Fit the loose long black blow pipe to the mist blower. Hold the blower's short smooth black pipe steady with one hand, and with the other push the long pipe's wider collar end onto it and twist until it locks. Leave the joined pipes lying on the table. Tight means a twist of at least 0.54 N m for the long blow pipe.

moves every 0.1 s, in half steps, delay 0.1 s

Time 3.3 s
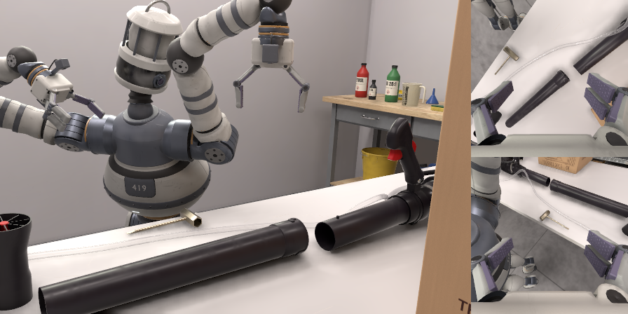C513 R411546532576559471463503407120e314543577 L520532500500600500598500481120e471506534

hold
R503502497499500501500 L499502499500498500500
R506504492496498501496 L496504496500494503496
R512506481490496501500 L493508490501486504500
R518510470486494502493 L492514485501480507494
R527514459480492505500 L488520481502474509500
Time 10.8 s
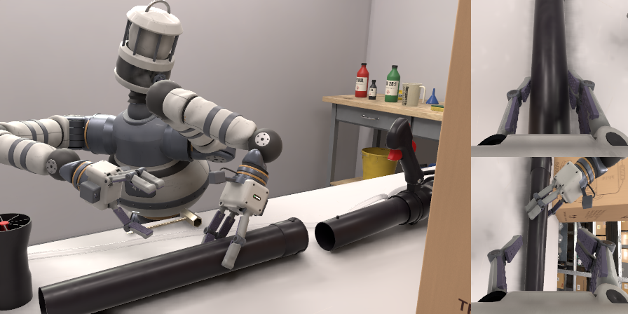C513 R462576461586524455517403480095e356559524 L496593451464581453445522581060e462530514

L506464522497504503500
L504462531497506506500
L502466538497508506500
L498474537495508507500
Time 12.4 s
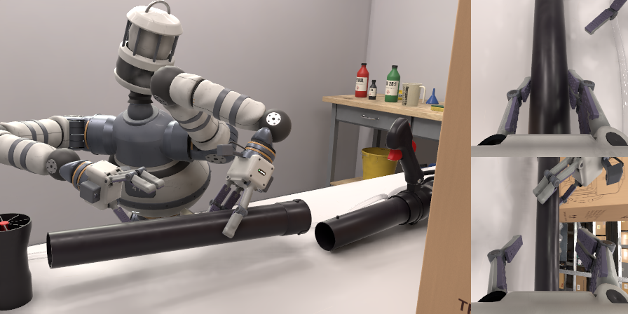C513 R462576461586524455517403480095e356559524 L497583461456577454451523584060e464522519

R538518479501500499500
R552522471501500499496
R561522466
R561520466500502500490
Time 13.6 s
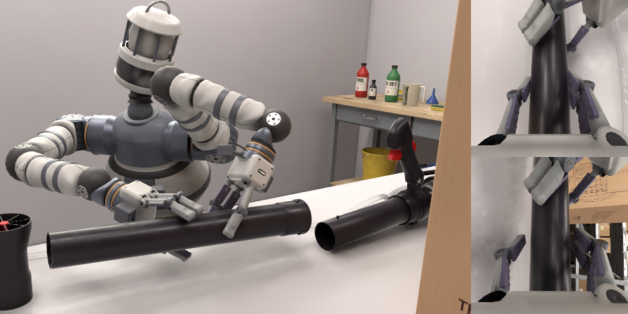C513 R481583451586524455517404479085e379570519 L497583461456577454451523584060e464522519

R500500500500500500460
R500500500500500500460
hold
hold
R500500500500500500460
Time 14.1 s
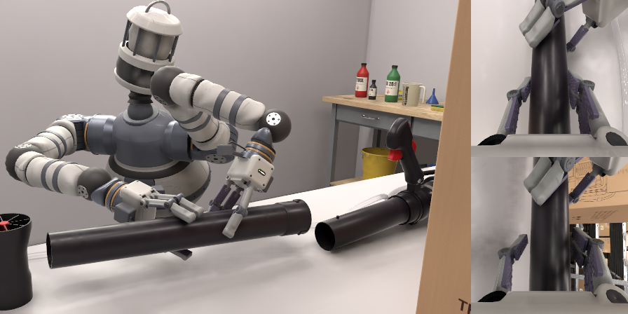C513 R481583451586524455517404479068e379570519 L497583461456577454451523584060e464522519

R500500500500500500460
R500500500500500500490
R500500500500500500490
R500500500500500500490
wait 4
L500500500500500500526
hold
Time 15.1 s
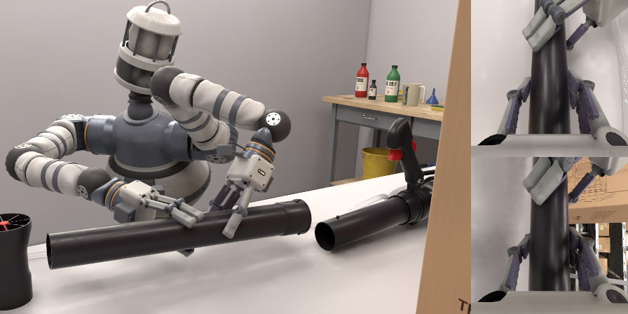C513 R481583451586524455516404479059e379570519 L497583461456577454451523584060e464522519

hold
hold
hold
hold
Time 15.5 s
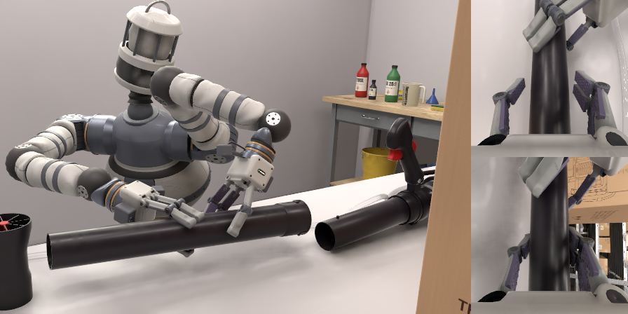C513 R481583451586524455517404479059e379570519 L497583461457577454451523584087e464522519

L500494503
L503486506
L504470510500500500503
L505452517
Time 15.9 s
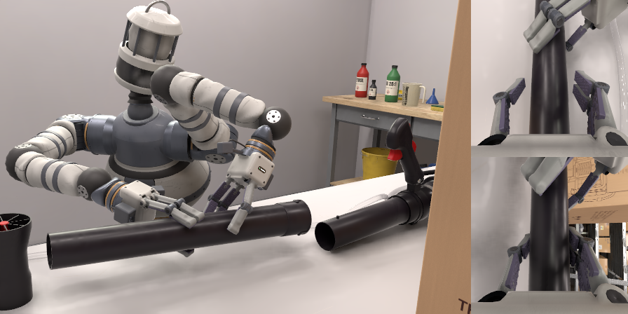C513 R481583451586524455516404479059e379570519 L497581462456577454451523584087e464522519

L510440520
L517438522501500499500e506476519
L539448519505498493500e515484508
L566464516506494486500e526488498
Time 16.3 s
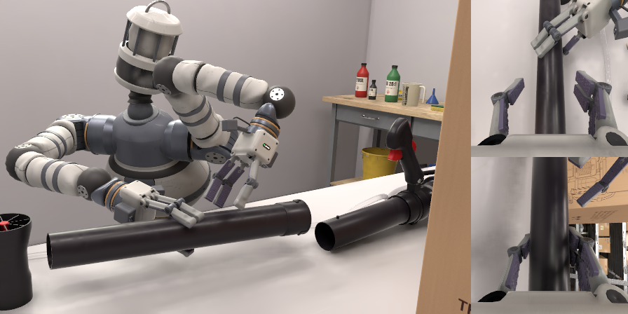C513 R481583451586524455516404479059e379571519 L500570466457578454451523584090e465517523

L593482516508492479500e537494488
L610494517510490475500e545498481
L615502525513488472500e545502481
L614504539513488472500e539502486
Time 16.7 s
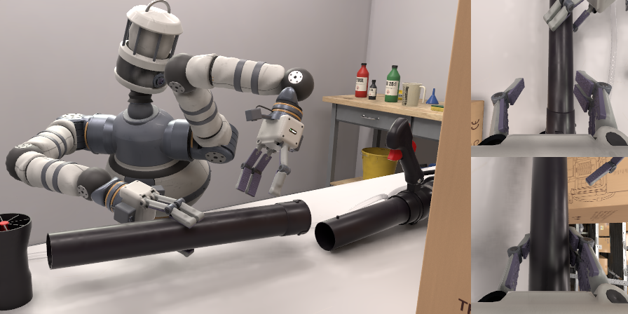C513 R481583451586524455516404479059e379570519 L518566469471585457449524583090e471515522

R501500501 L606506557513488472500e530502492
L600508571511488474500e524500494
L596512575511490474500e522510485
L594514577512490475500e524518478
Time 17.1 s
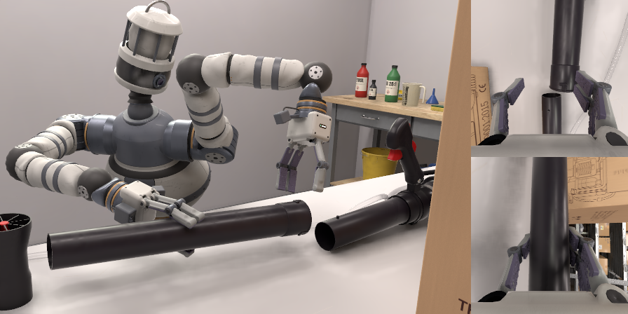C513 R481583451586524455516404479059e379570519 L538567480490592462448527581090e478515520

L589520568511492479500e532518479
L584526556508494485500e540510485
R500498500 L574532543505496490500e547508489
L565538530
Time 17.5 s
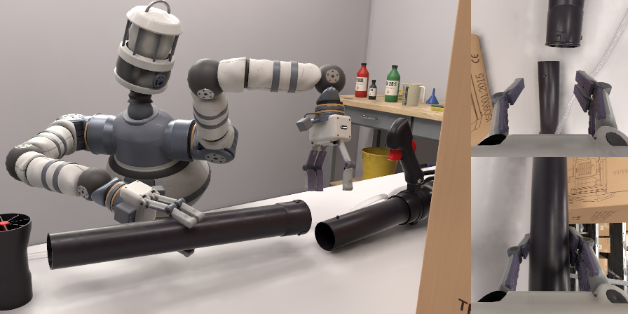C513 R481583451586524455516404479059e379570519 L555571493502595468447529580090e485518516

L553538519502498496500
L539528513
L522516507
hold
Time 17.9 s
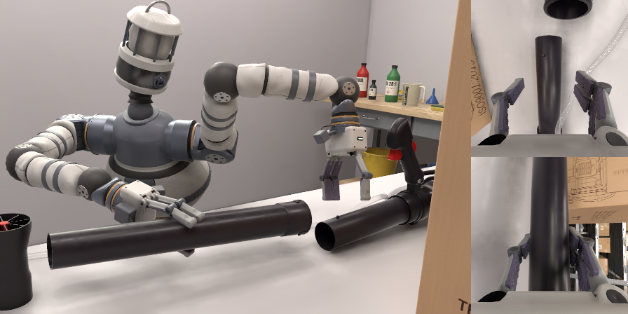C513 R481583451586524455517404479059e379570519 L565578497504595469447529580090e494519515

hold
hold
L501508499500500500492
L503516497499500501488
L507530493
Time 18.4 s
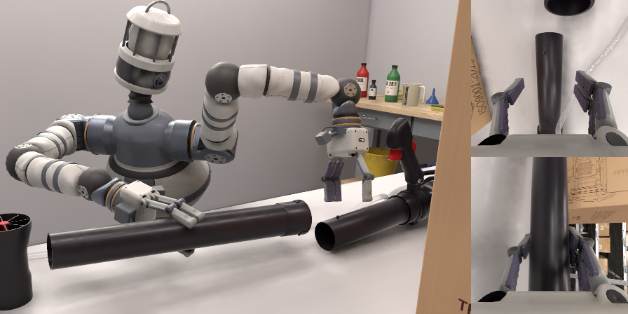C513 R481583451586524455516404479059e379570519 L566578497505595469447529580090e495519515

L510540491499500501487
L510550488
L510552488e515524484
L508546488e512524484
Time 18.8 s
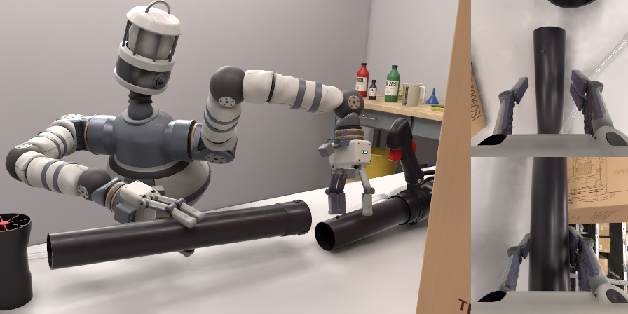C513 R481583451586524455516404479059e379570519 L567586495504595468447529580077e498522514

L506538489e509520486
L503524494
L503514497
hold
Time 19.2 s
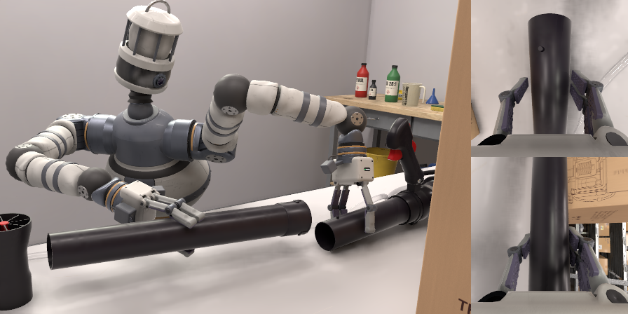C513 R481583451586524455516404479059e379570519 L569593493504595468447529580077e500525511

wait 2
L500498500500500500460
L500500500500500500460
L500500500500500500460
hold
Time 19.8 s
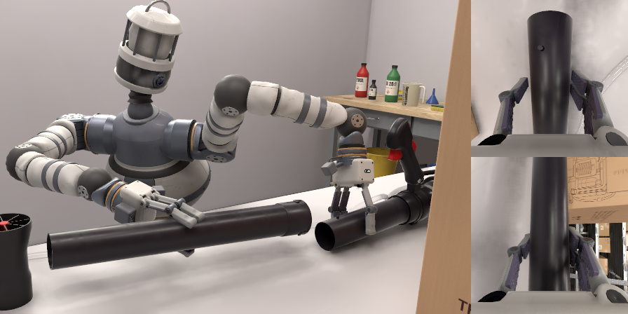C513 R481583451586524455516404479059e379570519 L569594493504595468447529580077e500526511

hold
L500500500500500500460
L500500500500500500490
L500500500500500500490
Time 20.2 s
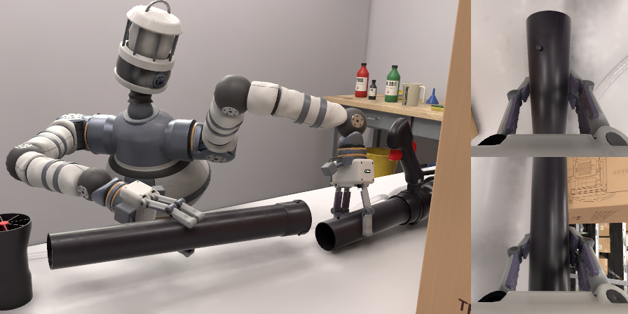C513 R481583451586524455516404479059e379570519 L569594493504595468447529580059e500526511

L500500500500500500490
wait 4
R497496506 L499496501499500501500
R495492513499502501500 L497492503
R490488525498504504500e474442502 L493484507497504506500
R490484539498504507500e469440504 L491480514495506507500
R483480553498506507500e459482505 L485476522494508508500
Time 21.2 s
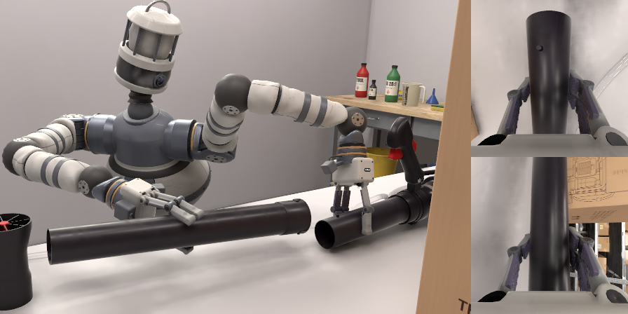C513 R480582453585525453517403480059e376565519 L568593493502594467447529580059e501525512

R484476560498508507500 L480476532495512507500
R481470563497508506500 L475476541495514507500
R480472561497508506500 L472480550497516506500e501486513
R480472559497508506500 L472484555498518504500e499500501
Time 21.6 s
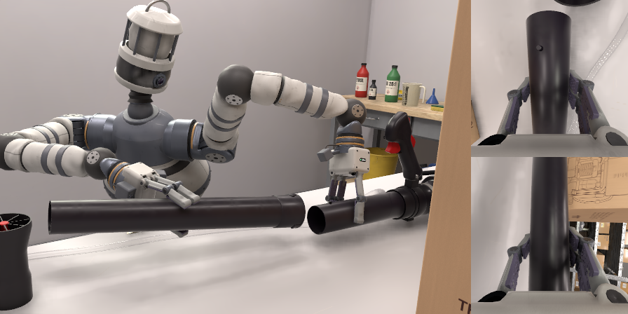C513 R477578463581528448521404481059e369564520 L565588499495593464452529582059e502520515

R480474556497508506500 L473488554498518504500e499510493
R483474553498508507500 L478492547500516503500e502512490
R485480546498506507500 L481496539501514501500e502506496
R490484534498504504500 L486496529501510501500e501498501
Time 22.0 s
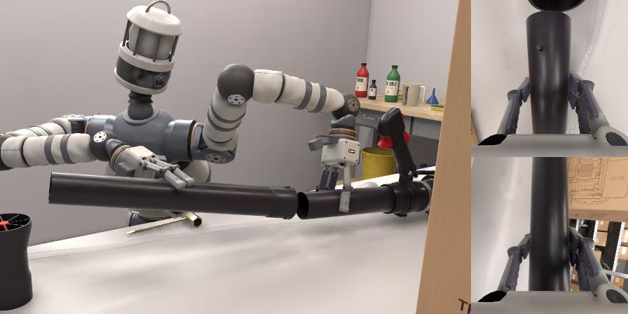C513 R473572474576530442525405482059e364564521 L560586509488592464461529587059e502520515

R492490521500502503500 L489496521501508501500
R495494510
hold
hold
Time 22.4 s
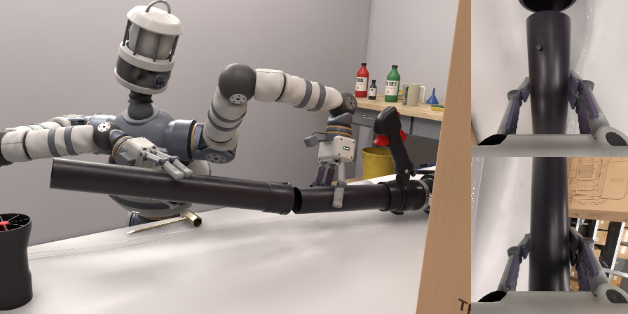C513 R472570479574532441527405482059e363562521 L558586514486592464464529589059e502520516

hold
R511498506500502500500
R522498512
R525498513
R517500509
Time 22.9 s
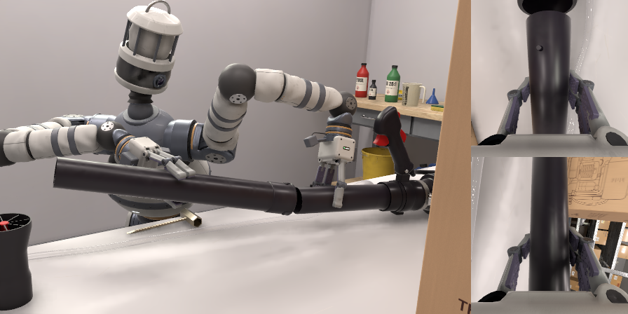C513 R474570480573532440527405482059e365562521 L558586514486592464464529589059e502520516

R510500505
R508502503
R504508502
R501514501
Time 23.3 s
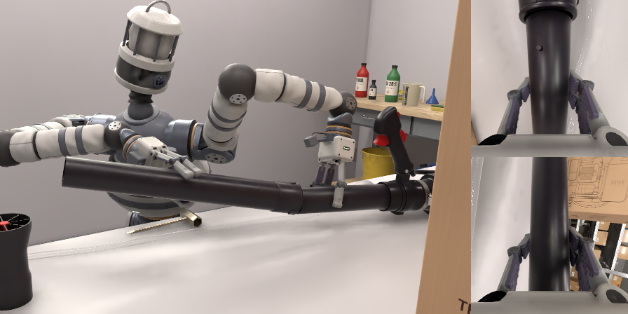C513 R477570482573532440527405482059e368562520 L558586514486592464464529589059e502520516

R501516501500500497500
R503516503502500496500
R507518505503500494500
R508520506503500492500
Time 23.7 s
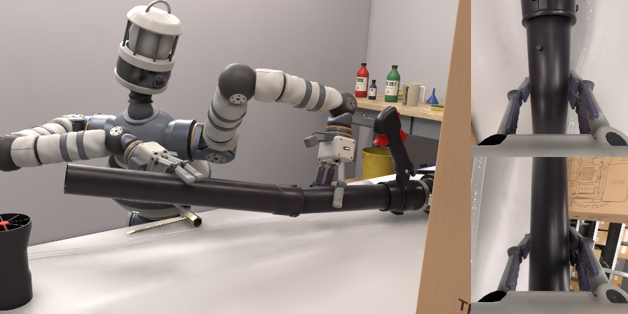C513 R477573482574531440525405482059e368565520 L558586514486592464464529589059e502520516

R507514505
hold
hold
hold
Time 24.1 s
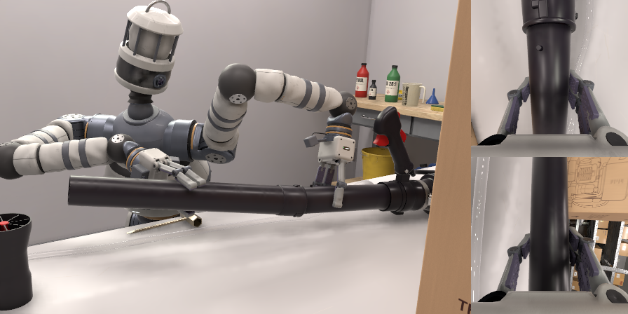C513 R479576483575529440521404480059e369570520 L558586514486592464464529589059e502520516

R507510502502500496500
R515520505505500490500
R521524508503500489500
R522518510503500492500
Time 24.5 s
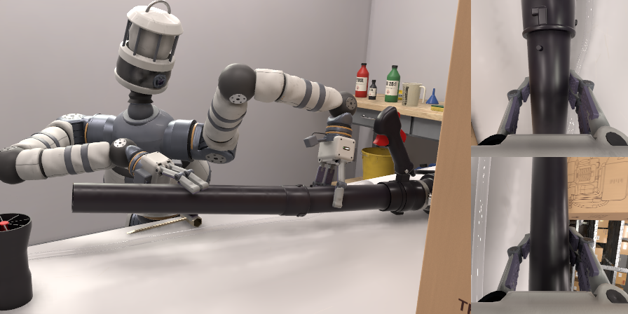C513 R481579483576527441517404478059e370572520 L558586514486592464464529589059e502520516

R522512510
R521506508502500496500
R518504508
R517500509e517514501
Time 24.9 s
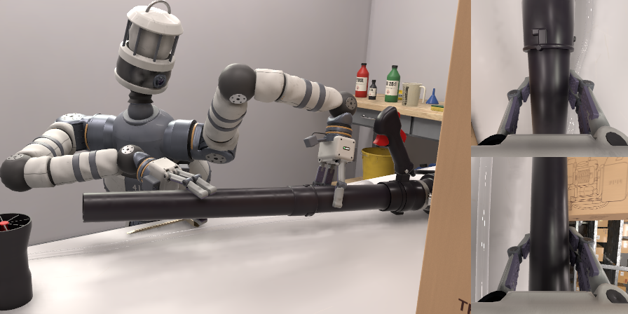C513 R485581485577525441514404477059e374577520 L558586514486592464464529589059e502520516

R514500506
R510498505
R506498503 L496500498500502500500
hold
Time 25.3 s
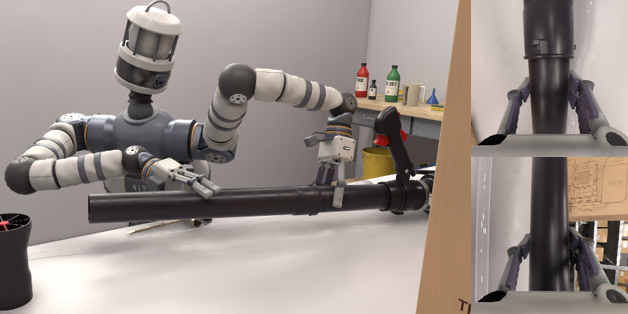C513 R487581485577525441514404477059e377579520 L558586514486592464464529589059e502519516

R506500503506500500500
R506500503513500505500
R506500503524500508500
R506498503532500511500
R506500503536502513500
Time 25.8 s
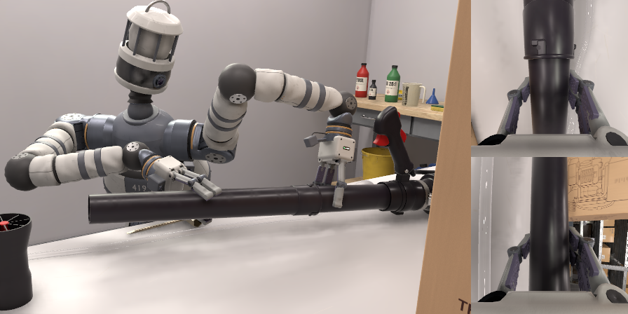C513 R487581485576532443517406470059e377575519 L558586514486592464464529589059e502519516

R504500504538502515500
R504500504538502515500
R504500504539502516500
R504500504538502515500
